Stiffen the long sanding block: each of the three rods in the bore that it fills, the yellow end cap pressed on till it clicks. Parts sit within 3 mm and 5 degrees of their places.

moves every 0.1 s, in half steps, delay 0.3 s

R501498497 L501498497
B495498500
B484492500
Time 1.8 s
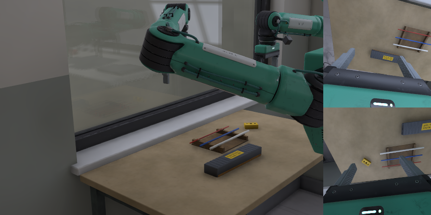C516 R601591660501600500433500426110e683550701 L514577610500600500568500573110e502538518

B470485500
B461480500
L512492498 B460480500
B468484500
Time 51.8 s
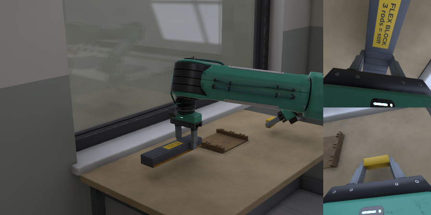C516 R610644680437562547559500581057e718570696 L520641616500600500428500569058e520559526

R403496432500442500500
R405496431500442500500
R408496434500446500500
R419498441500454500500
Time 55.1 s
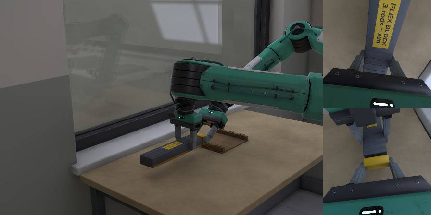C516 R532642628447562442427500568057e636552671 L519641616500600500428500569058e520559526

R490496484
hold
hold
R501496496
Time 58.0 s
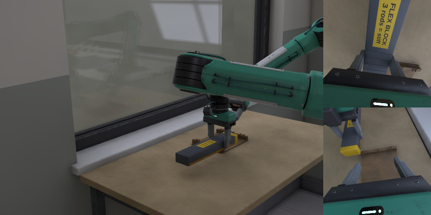C516 R560633658446561443427500568084e671551691 L556641617499600500429499571058e523555535

L544522498
L523538499
L508546499
L501538497
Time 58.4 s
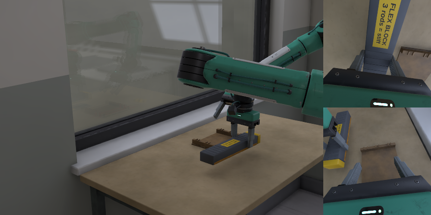C516 R561633660446561442427500568084e672552691 L573643617499600500431500572058e526556543

L499522496e503510508
L501508496
hold
hold
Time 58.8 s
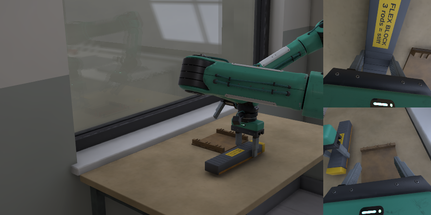C516 R561633660446562442427500568084e672552691 L575651618500600500431500572058e526561545

hold
L499500498500500500526
hold
hold
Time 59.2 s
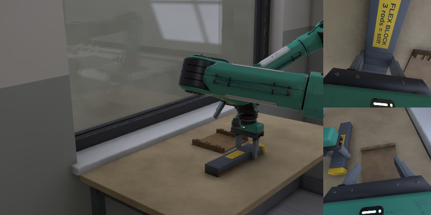C516 R561633660446561442427500568084e672552691 L575652617500600500431500572058e527561546

hold
L502490499
L502474499
L501454497
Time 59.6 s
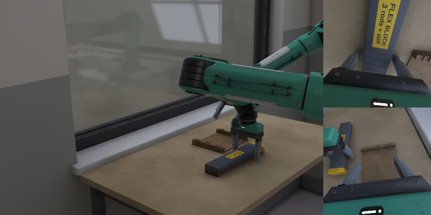C516 R561633660446561442427500568084e672552691 L575652617500600500431500572084e526561545

L499436498
L499426498e499462485
L500426500e502458489
L502438499
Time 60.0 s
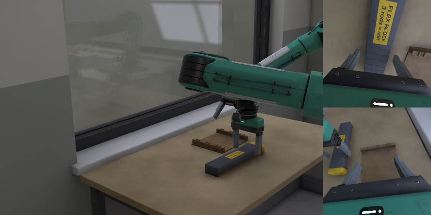C516 R561633660446561442427500568084e672552691 L575646617500600500431500572084e526558544

L501452497
L499470498
L499486498
hold
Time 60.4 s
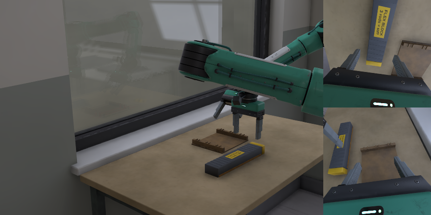C516 R561633660446561442427500568084e672552691 L575630617500600500431500572084e527549541

hold
hold
hold
L501500497
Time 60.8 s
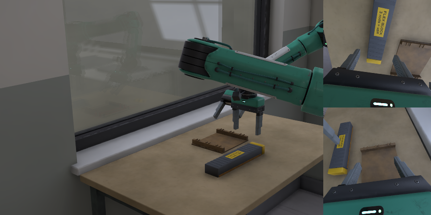C516 R561633660446561442427500568084e672552691 L575629617500600500431500572084e527548541

hold
hold
hold
hold
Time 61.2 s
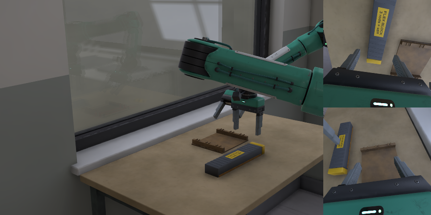C516 R561633659446562442427500568084e672552691 L575629617500600500431500572084e527548541

hold
hold
hold
hold
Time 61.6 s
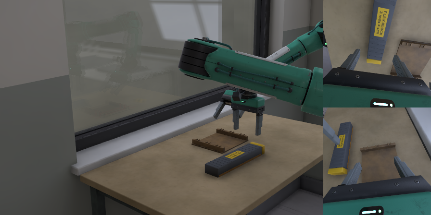C516 R561633659446561442427500568084e672552691 L575629617500600500431500572084e527548541

done
